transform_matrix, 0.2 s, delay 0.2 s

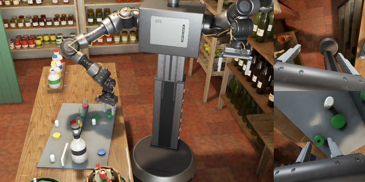R 325 -311 60, -1 0 -100, -26 -96 1, 50. L 430 344 504, 0 0 -100, 0 -100 0, 110. Base. Camera 1708 202 1187, -81 -20 -55, -24 97 1
right matrix: 0.965 -0.263 -0.008 0.325 -0.263 -0.965 -0.004 -0.311 -0.007 0.006 -1.000 0.060; gripper: 0.050
left matrix: 1.000 0.000 0.001 0.430 0.000 -1.000 0.000 0.344 0.001 0.000 -1.000 0.504; gripper: 0.110
base: 0.000 0.000 0.000

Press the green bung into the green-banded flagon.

right matrix: 0.965 -0.262 -0.003 0.325 -0.262 -0.965 0.001 -0.311 -0.004 0.000 -1.000 0.041
